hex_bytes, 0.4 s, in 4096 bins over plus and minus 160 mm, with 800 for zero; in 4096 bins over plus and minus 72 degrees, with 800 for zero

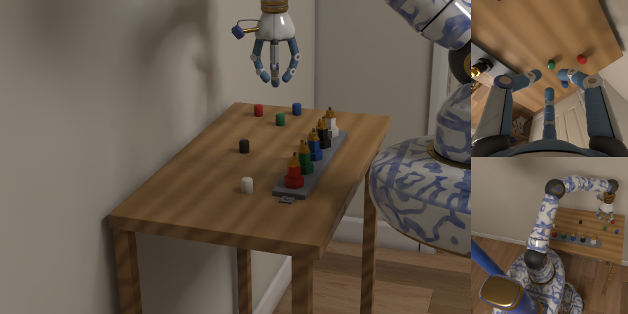R 74 509 1679, 1 100 0, 9 0 100, 31, tips 0 -24 147, 21 12 146, -20 12 147. Base. Camera 625, -1 38 92, 100 3 0

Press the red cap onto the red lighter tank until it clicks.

9C4B0DA057F97F82E4C70800800800800800800800800800800800800
